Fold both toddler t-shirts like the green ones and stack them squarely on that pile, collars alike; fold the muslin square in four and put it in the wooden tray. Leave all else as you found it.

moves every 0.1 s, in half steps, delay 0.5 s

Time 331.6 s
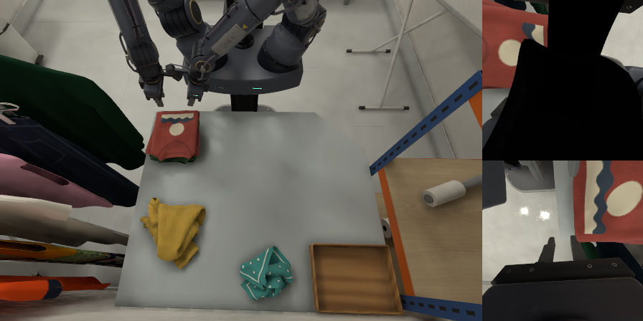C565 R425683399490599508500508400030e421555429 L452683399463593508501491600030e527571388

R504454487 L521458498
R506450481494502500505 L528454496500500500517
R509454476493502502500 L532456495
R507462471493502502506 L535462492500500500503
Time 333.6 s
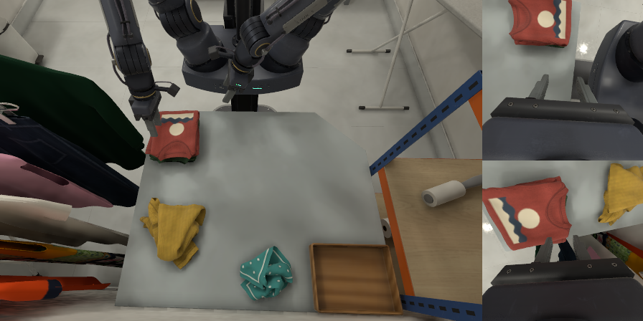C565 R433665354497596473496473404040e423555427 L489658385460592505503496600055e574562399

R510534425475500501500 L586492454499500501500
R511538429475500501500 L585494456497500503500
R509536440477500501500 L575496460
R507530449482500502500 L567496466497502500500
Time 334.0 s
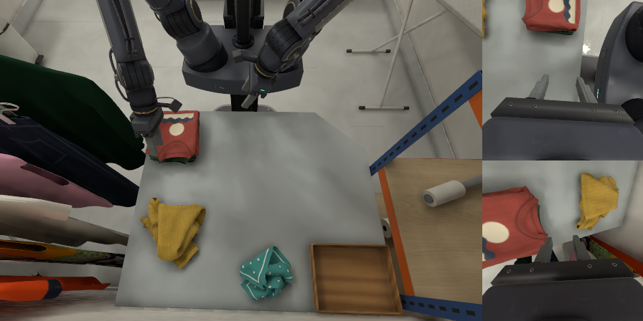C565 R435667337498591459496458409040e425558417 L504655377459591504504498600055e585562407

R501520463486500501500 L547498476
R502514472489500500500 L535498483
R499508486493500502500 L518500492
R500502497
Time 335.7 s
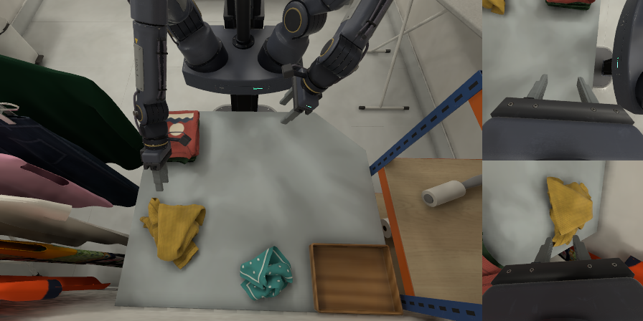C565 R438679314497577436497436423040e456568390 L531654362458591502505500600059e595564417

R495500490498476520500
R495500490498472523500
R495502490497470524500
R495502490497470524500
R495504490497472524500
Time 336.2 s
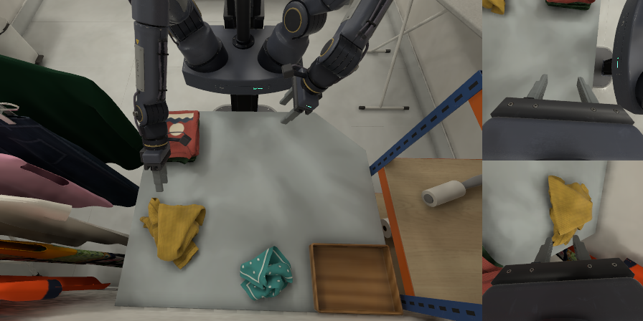C565 R438679313497576435504435424040e457569390 L531654362458591502505500600059e595564417

R495504490498472526500
R497504492498470526500
R497504492497470524500
R497504492497472524500
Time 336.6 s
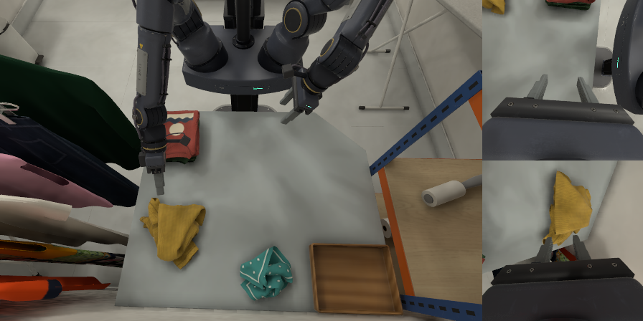C565 R437680310498575433531437429040e462572387 L531654362458591502505500600059e595564417

R495504490497472524500
R497504492498472523500
R497506492499470524500
R497506492497470524500
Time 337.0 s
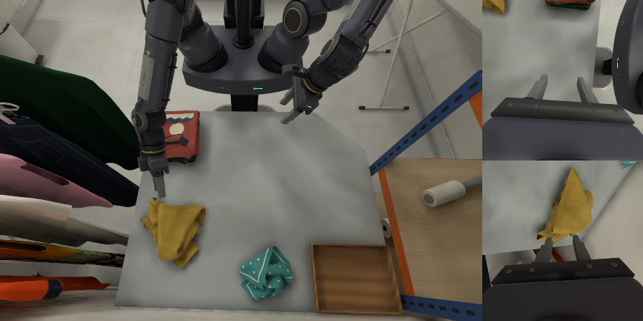C565 R436681308498573432556445439040e468576384 L531654362458591502505500600059e595564417

R495506493497470524500
R497504494497472524500
R498506493497472524500
R498508493498470526500
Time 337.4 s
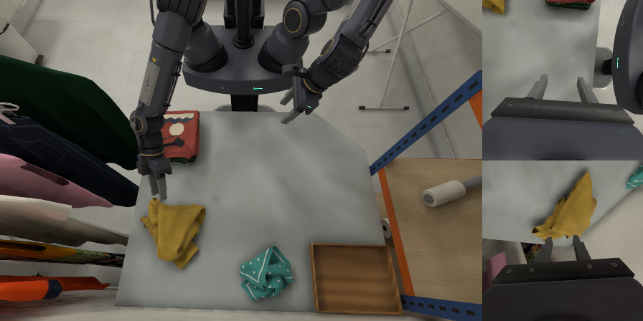C565 R436682306500572431574454452040e471579382 L531654362458591502505500600059e595564417

R497508494498472526500
R497506494497472524500
R498506493498470523500
R495506493498470523500e515530487
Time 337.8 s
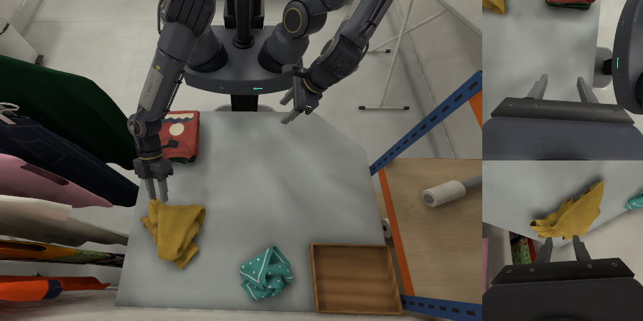C565 R435683304502571430590468470040e474584380 L531654361458591502505500600059e595564417

R497508494498472523500e517530488
R500508494496482516500
R500508494
R498508496500500500500
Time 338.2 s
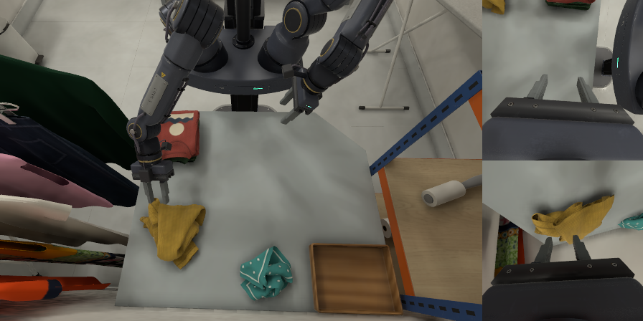C565 R435685302504571429598485490040e478589377 L531654362458591502505500600059e595564417

R498510496
R500510497
R500510497
R500510497
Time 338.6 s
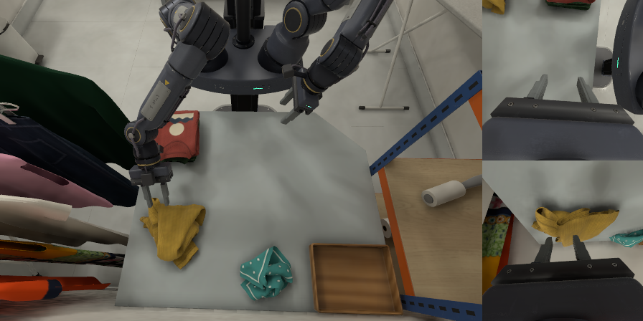C565 R434687301507571429600500509040e480595375 L531654361458591502505500600059e595564417

R500510497
R501506499
R500504500
hold
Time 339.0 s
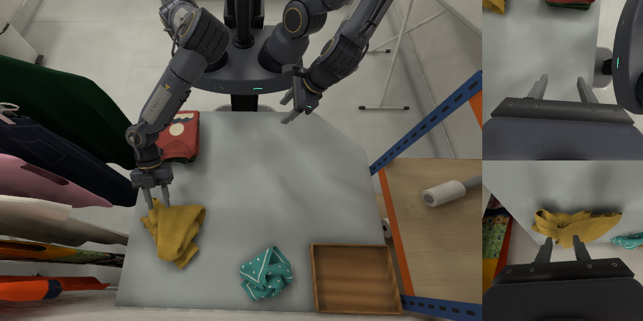C565 R434689299507571430600500509040e480597373 L531654362458591502505500600059e595564417

hold
hold
R500504500
R500510497
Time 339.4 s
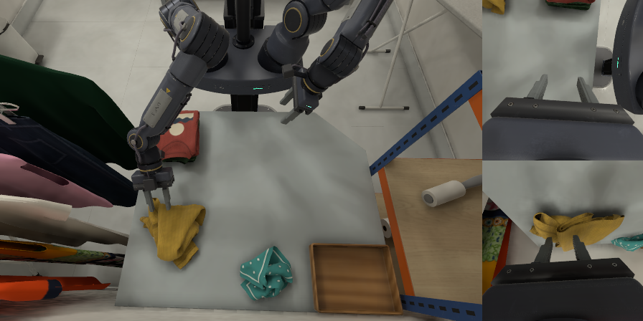C565 R435691298507571430600500509040e480598373 L531654361458591502505500600059e595564417

R500516497
R500516497
R499516499
R500514497499500501490
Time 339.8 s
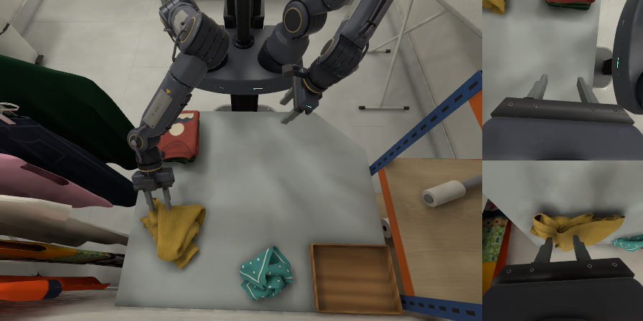C565 R435692298507571430600500509040e480599373 L531654362458591502505500600059e595564417

R503508500499500501490
R504502501500500500490
R504498501
R504498501
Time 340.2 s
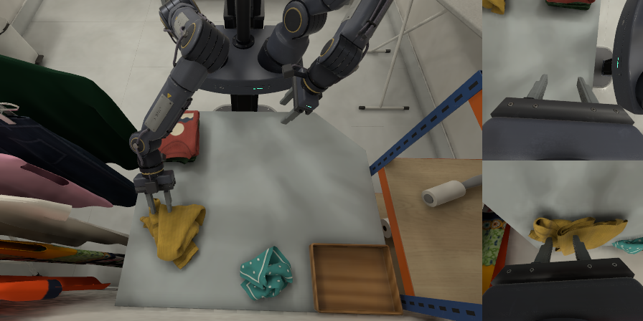C565 R435695297507571430600500509040e480602371 L531654362458591502505500600059e595564417

R504498504500500500490
R503500503500500500490
R501500501500500500490
R501500501500500500490
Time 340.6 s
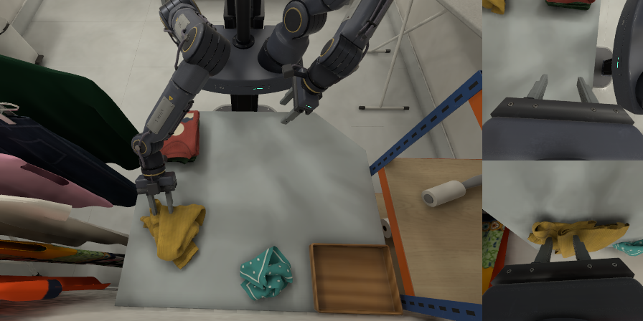C565 R435697297506571429600500509034e480603371 L531654362458591502505500600059e595564417

R503498503500500500490
R503498503500500500491
R500498503500500500495
R499498501500500500495
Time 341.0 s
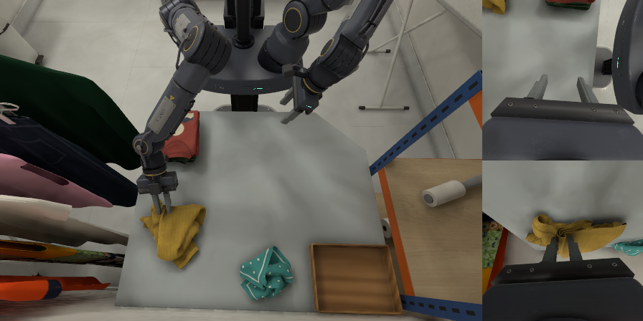C565 R436697297506571430600500509020e481603371 L531654362458591502505500600059e595564417

R499498501500500500495
hold
hold
hold
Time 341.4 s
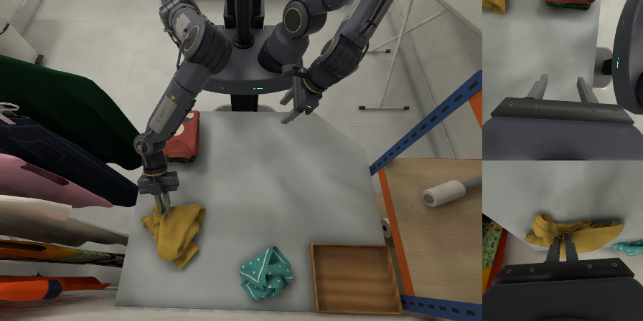C565 R437697297506571430600500509011e481603371 L531654362458591502505500600059e595564417

hold
R499492501501502499490
R499482501503504497500
R500470500505508494500
R503460500507510493500
R506454500508512491500
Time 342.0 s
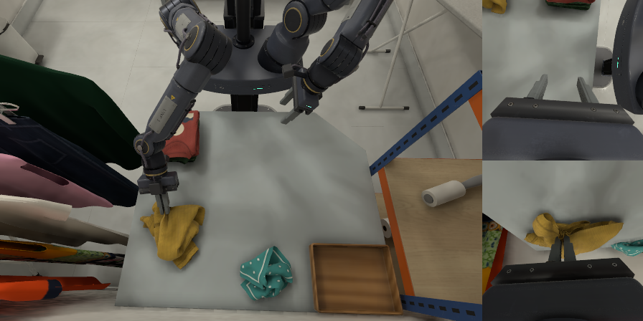C565 R437697297506571430600500509005e481602371 L531654362458591502505500600059e595564417

R507452498510512490500
R508450500511514488500e492458523
R510448501512516487500
R514448502515520487500
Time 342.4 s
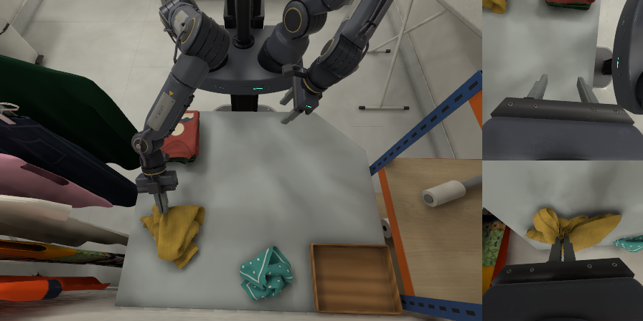C565 R437691297505573432600496504004e480596374 L531654361458591502505500600059e595564417

R514448502518524484500
R519448504519526482500
R521448506519526482500
R526448510518526484500
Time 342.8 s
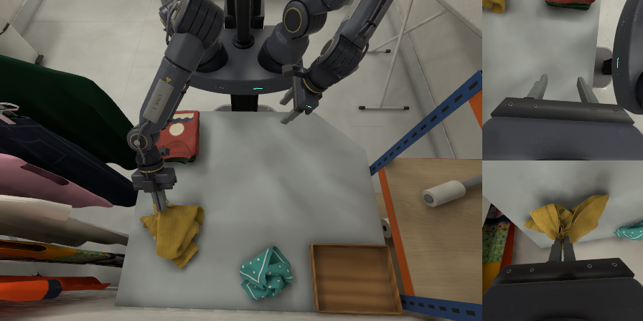C565 R439683297505577436599490495004e478589377 L531654362458591502505500600059e595564417

R530448512519526482500
R534448513518526481500
R534448513518524481500
R539448514516524482500
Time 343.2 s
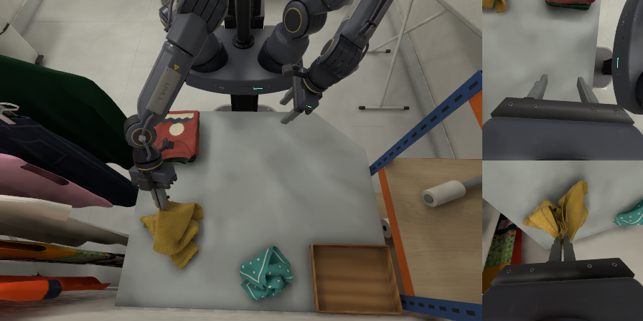C565 R443671297504585447594479475004e482583383 L531654361458591502505500600059e595564417

R537452513516522485500
R532460510514518488500
R519474509510512490500
R509486505505506494500
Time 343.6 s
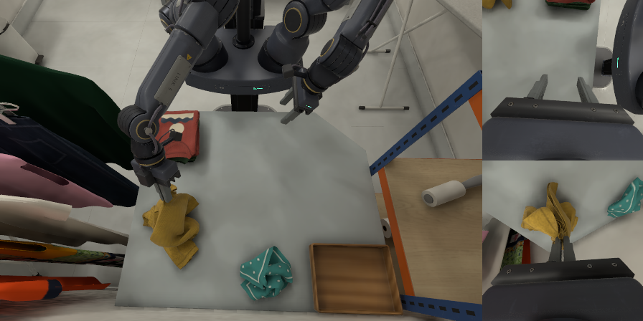C565 R449661299506590456586473457004e486583386 L531654361458591502505500600059e595564417

hold
hold
hold
hold
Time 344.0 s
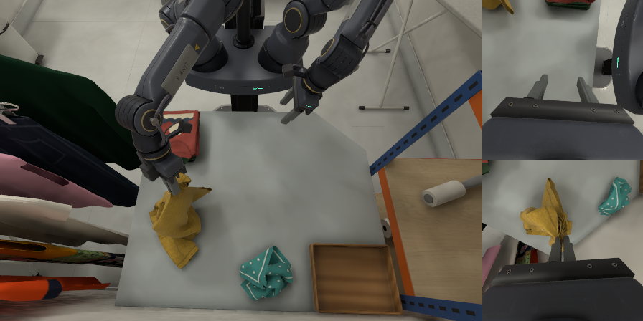C565 R456653301509593465577471443004e489582388 L531654362458591502505500600059e595564417

hold
hold
hold
hold
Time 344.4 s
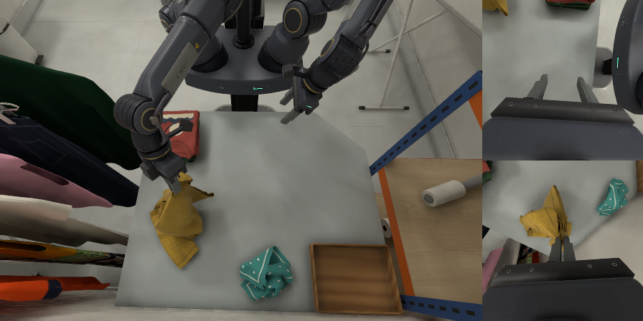C565 R457652301510594466575471441004e488581388 L531654361458591502505500600059e595564417

hold
hold
hold
hold
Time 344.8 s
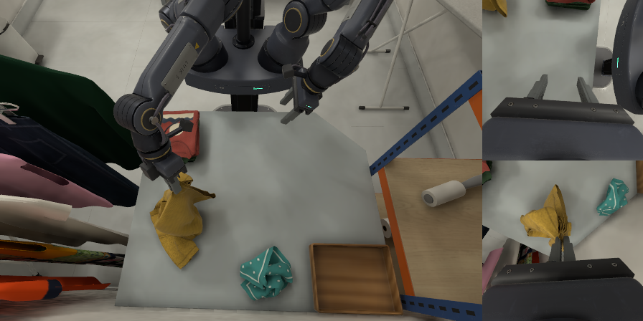C565 R457652301510593466575470441004e488581388 L531654362458591502505500600059e595564417

hold
hold
hold
hold
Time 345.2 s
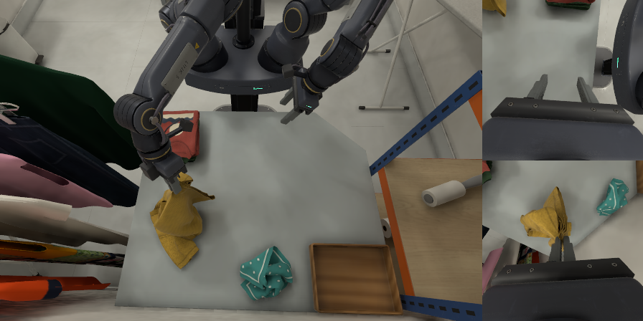C565 R457652301510593466575470441004e488581388 L531654362458591502505500600059e595564417

hold
hold
hold
R503496497494500497500 L499498501499500501500
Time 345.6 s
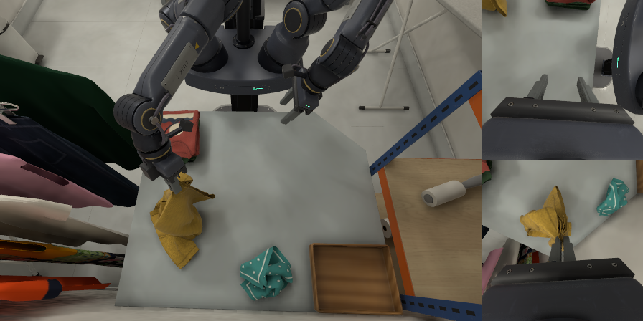C565 R457652301510593466575470441004e488581388 L531654362458591502505500600059e595564417

R508492491491498495500 L500496500499498504500
R512488487487496493500 L501496501499498504500
R516484482483496492500 L500496500499498504500
R520480478478496488500 L501496499499496507500
R522474474475496485500 L501496499497496509503
R526468469471496484500 L503494497497496509500
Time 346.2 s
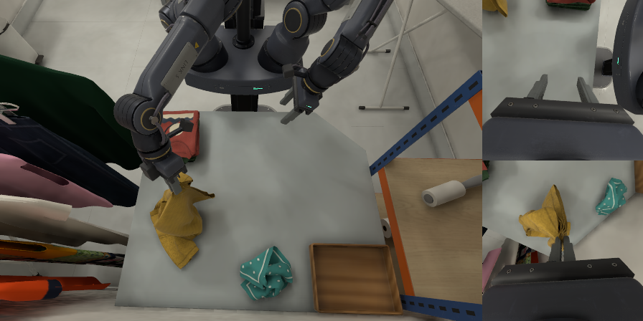C565 R457651300511593464575468442004e488581389 L531654361457590502505500600059e595564417

R527460468467496486500 L503494497497496509500
R527454468467500486500e489482515 L504494496498494511500
R524448468465502484500e489482515 L503494497498494514500
R522446471467504483500 L504494496498494514500
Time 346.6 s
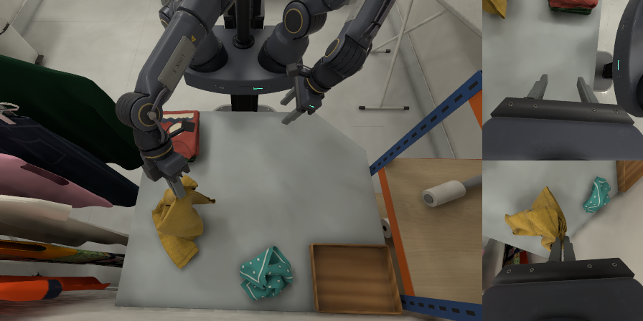C565 R461648296518586453574457449004e487578390 L531653361453588500502501600059e596564418

R519442474467508483500 L504492496498494514500
R516440477468510484500 L504492496498494514500
R512440481473512485500 L504494496496494513500
R506440484475514485500 L504494496496494513500
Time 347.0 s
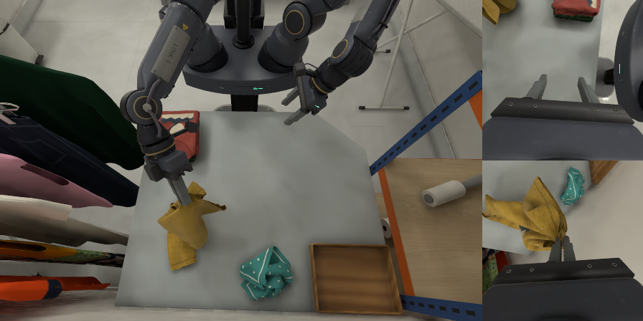C565 R468639288528569433568437464004e483573394 L532652359446584496498503600062e598564421

R504442487475516485500 L504492496498494514500
R500444492480518487500e513494518 L503492494498494514500
R498444493483520487500e519496518 L503492494498494514503
R498446496485518486500e518494519 L504494496496494513500
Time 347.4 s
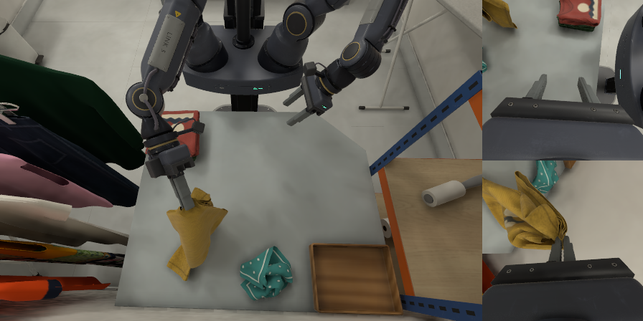C565 R471628283530552420560424474004e481570397 L533651358439579493494504600062e600565422

R496446499487520485500e514494521 L504494496496494513500
R493450505491520486500e511492524 L504492496498492514500
R493452507494520486500e508490524 L503492494498492514500
R493454510497518486500e500484527 L504492496498494514500
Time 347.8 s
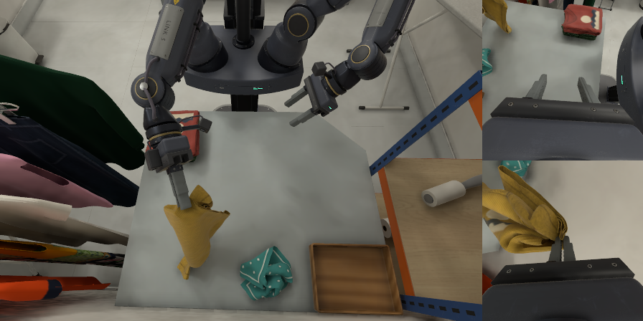C565 R472616280523535409548415480004e483567402 L534650357431571488488505599062e604568424

R493458513499518486500 L504492496496494513500
R496462516502518486500 L504492496495494514500
R499466518505516486500 L504494496496494516500
R499470521509514487500 L503494494498494514500
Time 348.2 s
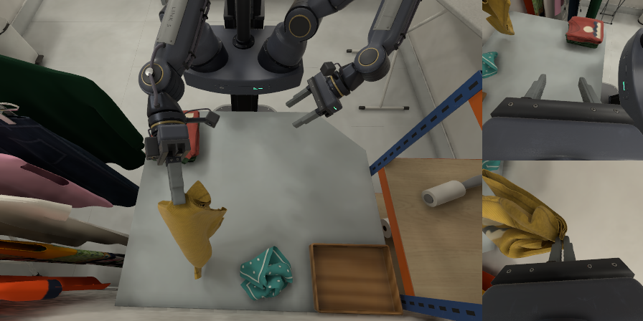C565 R471607280514527405538410480004e484565406 L536649355426565484483505598065e607570425

R498468523511512485500e351458517 L503492494498494514503
R501462528511508485500 L503492494496494513500
R507468534514506488500 L504492496496494513500
R516470536517502488500 L505494494498492514500
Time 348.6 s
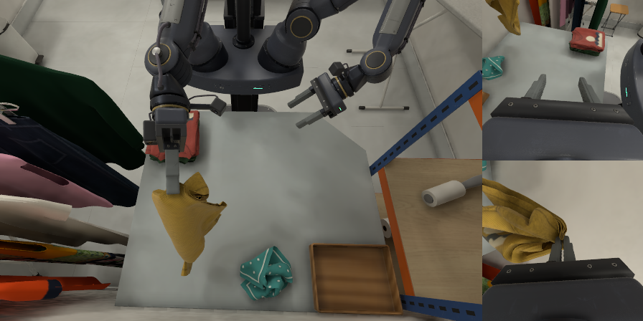C565 R471598282505526404526406476004e482561412 L537648354420556479479506598065e611573427

R520474537519500488500 L504494496498492514500
R520476540519498488500 L504492496498494514500
R523476543519496488500 L504492496496494513500
R527472547521492489500 L505492494496494513500
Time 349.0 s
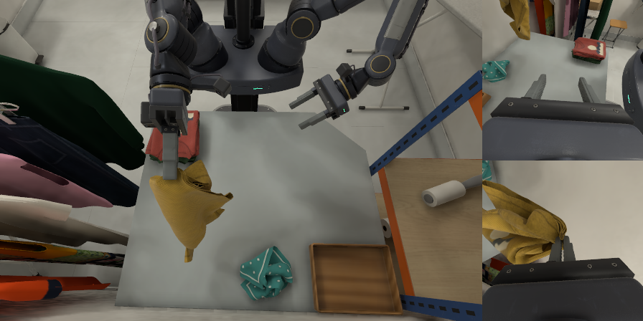C565 R471592287500533406514407467004e458553416 L538646352416548475474505596065e616579428

R529472548521488492500 L503492494498494514500
R532472554521484492500 L503494494498494514500
R532472557521482492500 L504494496496494513500
R532472560520480494500 L503494497498494511500
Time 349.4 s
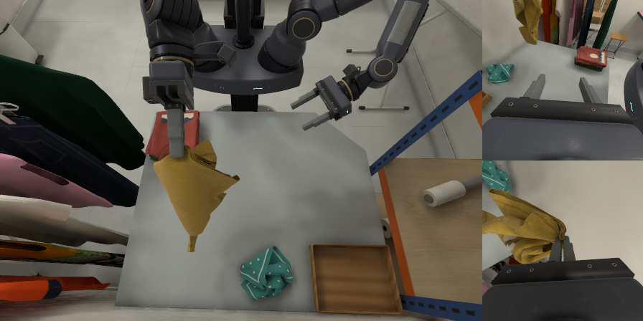C565 R476586295504547412506412453004e444552420 L539645351413537469468504595068e622586430

R530470558517480494500 L503494497498494511500
R530472555515480495500 L500494497498496511500
R526474551514480497500 L501494499497496509500
R521478544513482498500 L501496499499496507500
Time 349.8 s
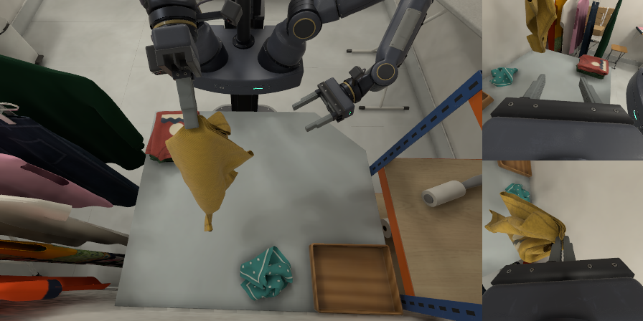C565 R482581305514558419506418443004e440552422 L540644349411529465464502593068e625591431

R516482539510484498500 L501496499
R513484533507486498500 L499496499499498504500
R508488527504490498500 L500496500
R505492515 L499498501
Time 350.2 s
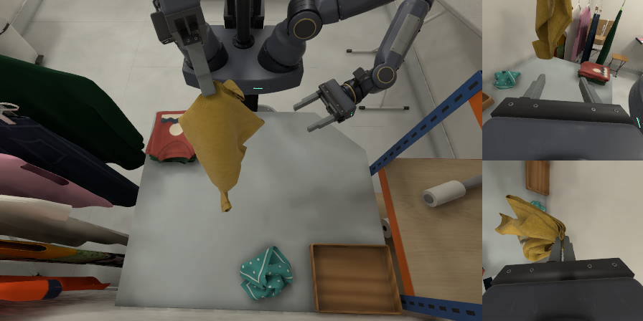C565 R489575317528567431513426434004e436552425 L541643348410521461461501592068e629598433

L499498501499500501500
hold
hold
hold
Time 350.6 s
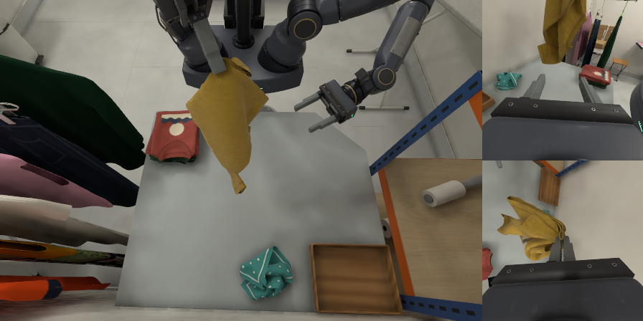C565 R492572323535570438519429432004e435552426 L541643347410518460459500591068e630600433

hold
hold
R494498503
hold
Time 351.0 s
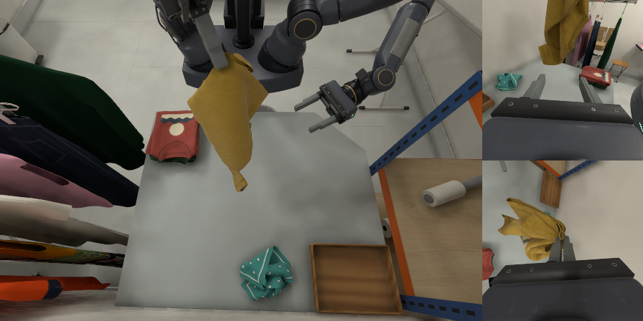C565 R493572324536570438520430432004e435552426 L542643347410517460459500591068e631602433

hold
hold
hold
hold
